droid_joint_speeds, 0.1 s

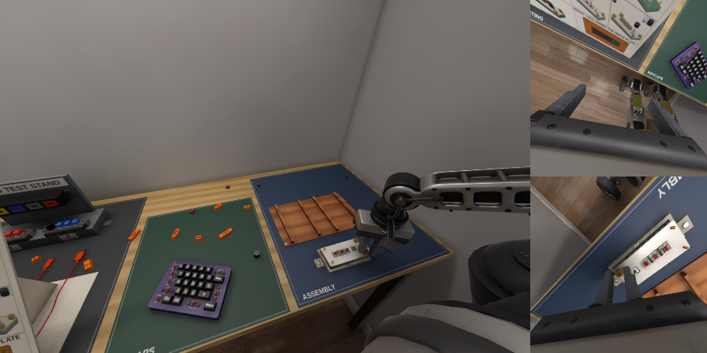R joints 59 108 -88 130 -102 62 -112, 227 -420 859, 1 0 -100, 67 74 1, 19. L joints 0 115 16 129 -61 87 -139, 296 314 1081, 0 0 -100, 0 -100 0, 110. Torso joints 412. Base. Head -29 36. Camera 117 -42 1301, 71 -39 -58, -48 -88 0

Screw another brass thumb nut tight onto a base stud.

[0.04, 0.01, -0.04, -0.01, 0.01, 0.01, -1.70, 0.83, 0.00, 0.00, 0.00, 0.00, 0.00, 0.00, 0.00, 0.00, 0.001, 0.000, 0.000, 0.00, 0.00, 0.00]
